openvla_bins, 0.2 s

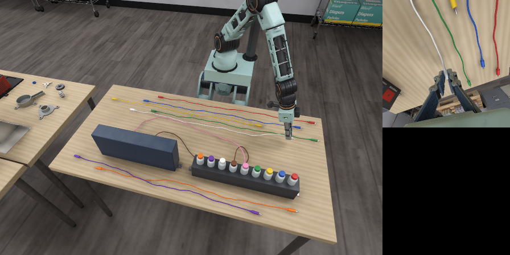R 476 36 1099, 31 72 62, 44 -68 58, 11. Base. Camera 936, -3 -66 -75

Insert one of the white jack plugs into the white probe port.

103 122 114 129 147 150 0 128 128 128
